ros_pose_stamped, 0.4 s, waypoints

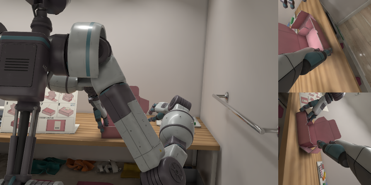R 548 -515 921, 69 -24 -69, 60 72 35, 29, tips 88 108 107, 43 151 140, 8 162 149. L 577 -93 864, 19 56 -81, -38 80 46, 29, tips 88 -108 107, 43 -152 140, 8 -162 149. Base. Camera -930 -379 1329, 98 1 -17, 2 -100 3
right_pose: {position: {x: 0.5484, y: -0.5145, z: 0.9208}, orientation: {x: 0.373, y: 0.839, z: 0.032, w: 0.395}}
right_gripper: {position: 0.0286}
right_thumb: {thumb_x: 0.0885, thumb_y: 0.1079, thumb_z: 0.1069}
right_index: {index_x: 0.0429, index_y: 0.1515, index_z: 0.1405}
right_middle: {middle_x: 0.0080, middle_y: 0.1622, middle_z: 0.1486}
left_pose: {position: {x: 0.5768, y: -0.0933, z: 0.8642}, orientation: {x: -0.160, y: 0.937, z: 0.273, w: 0.147}}
left_gripper: {position: 0.0287}
left_thumb: {thumb_x: 0.0884, thumb_y: -0.1080, thumb_z: 0.1068}
left_index: {index_x: 0.0426, index_y: -0.1517, index_z: 0.1403}
left_middle: {middle_x: 0.0079, middle_y: -0.1625, middle_z: 0.1486}
base: {forward: 0.0000, left: 0.0000, turn_left: 0.000}

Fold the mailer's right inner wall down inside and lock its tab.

right_pose: {position: {x: 0.5385, y: -0.5167, z: 0.9048}, orientation: {x: 0.417, y: 0.794, z: 0.088, w: 0.434}}
right_thumb: {thumb_x: 0.0884, thumb_y: 0.1080, thumb_z: 0.1072}
right_index: {index_x: 0.0431, index_y: 0.1511, index_z: 0.1405}
right_middle: {middle_x: 0.0080, middle_y: 0.1624, middle_z: 0.1485}
left_pose: {position: {x: 0.5983, y: -0.0629, z: 0.8642}, orientation: {x: -0.108, y: 0.944, z: 0.268, w: 0.160}}
left_gripper: {position: 0.0291}
left_thumb: {thumb_x: 0.0890, thumb_y: -0.1082, thumb_z: 0.1070}
left_middle: {middle_x: 0.0079, middle_y: -0.1623, middle_z: 0.1487}
base: {forward: 0.0001, left: 0.0001, turn_left: 0.001}
